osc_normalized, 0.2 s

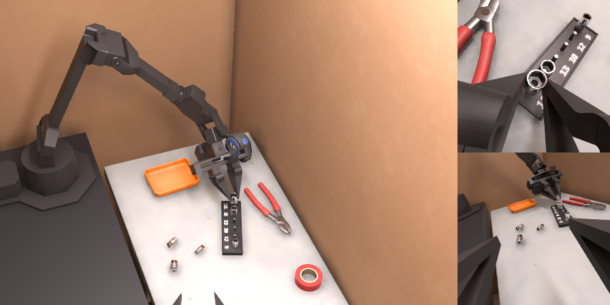R 261 -40 916, 34 94 -10, 94 -33 7, 66. L 457 262 844, 9 -71 -69, -99 -12 -1, 16. Camera -40 -870 2215, 28 65 -70, 93 -36 3

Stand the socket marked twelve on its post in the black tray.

[0.000, 0.000, 0.000, 0.000, 0.000, 0.000, -1.00, -0.009, -0.036, 0.120, -0.007, -0.014, 0.006, 0.82]
